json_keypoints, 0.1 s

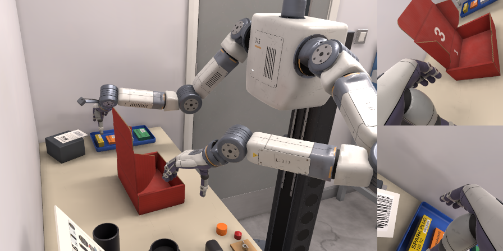R 613 -482 93, 6 -14 -99, 7 -99 15, 96, tips 15 -12 123, 21 103 125, 4 106 125, -12 106 122, -28 104 102. L 454 179 182, 10 -14 -98, -57 80 -17, 86, tips 15 4 125, 21 -97 125, 4 -97 125, -12 -98 122, -28 -98 106. Base. Camera 754 904 710, -34 -84 -41, -93 36 4
{"right": {"points": [606.2, -464.8, 212.0, 609.3, -424.9, 84.8, 617.5, -539.3, 102.1], "thumb": [15.3, -11.9, 123.1], "index": [21.2, 103.5, 125.0], "middle": [4.1, 105.7, 125.4], "ring": [-12.4, 105.8, 122.0], "little": [-28.3, 104.0, 102.5]}, "left": {"points": [441.6, 196.1, 300.3, 423.6, 221.8, 172.9, 483.8, 136.5, 191.4], "thumb": [15.0, 3.9, 124.6], "index": [21.4, -97.2, 125.2], "middle": [4.3, -96.9, 125.1], "ring": [-12.5, -97.7, 121.6], "little": [-27.6, -97.7, 105.8]}, "base": [0.0, 0.0, 0.000]}

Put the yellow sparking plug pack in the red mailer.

{"right": {"points": [609.2, -476.3, 193.7, 612.4, -428.9, 69.2, 619.4, -544.2, 79.5], "thumb": [15.4, -11.7, 123.4], "index": [21.2, 105.0, 125.2], "middle": [4.1, 105.4, 126.2], "ring": [-12.5, 105.7, 122.0], "little": [-28.3, 104.0, 102.7]}, "left": {"points": [440.7, 196.2, 300.6, 422.8, 221.8, 173.2, 482.9, 136.5, 191.7], "thumb": [15.2, 3.6, 124.5], "index": [21.4, -97.4, 125.2], "middle": [4.3, -97.1, 125.1], "ring": [-12.4, -97.5, 121.3], "little": [-28.2, -98.5, 106.0]}, "base": [0.1, 0.1, 0.000]}
